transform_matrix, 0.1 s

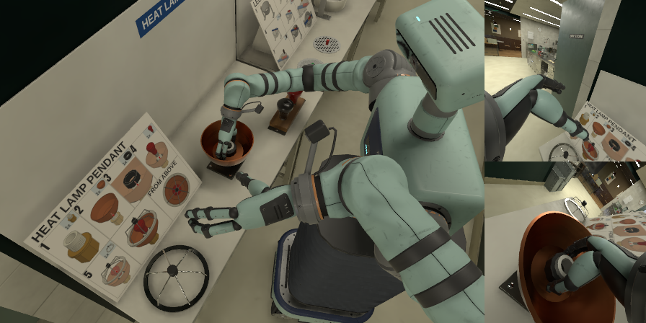R 460 -139 72, 0 -1 -100, 29 96 -1, 60, tips 13 3 104, 18 76 106, 3 75 105. L 387 262 515, 75 -40 -53, -54 -83 -13, 81, tips 13 10 103, 18 -89 104, 3 -89 105. Base. Camera 320 475 935, 8 -55 -83, -99 -16 0
right matrix: -0.958 0.287 -0.004 0.460 0.287 0.958 -0.006 -0.139 0.002 -0.007 -1.000 0.072; gripper: 0.060; thumb: 0.013 0.003 0.104; index: 0.018 0.076 0.106; middle: 0.003 0.075 0.105
left matrix: 0.387 -0.539 0.748 0.387 -0.379 -0.832 -0.404 0.262 0.841 -0.127 -0.526 0.515; gripper: 0.081; thumb: 0.013 0.010 0.103; index: 0.018 -0.089 0.104; middle: 0.003 -0.089 0.105
base: 0.000 0.000 0.000

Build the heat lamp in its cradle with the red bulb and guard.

right matrix: -0.984 -0.179 -0.006 0.462 -0.179 0.984 0.001 -0.139 0.005 0.002 -1.000 0.073; thumb: 0.012 0.003 0.104; index: 0.018 0.075 0.106
left matrix: 0.386 -0.539 0.748 0.388 -0.380 -0.832 -0.404 0.261 0.841 -0.128 -0.526 0.515
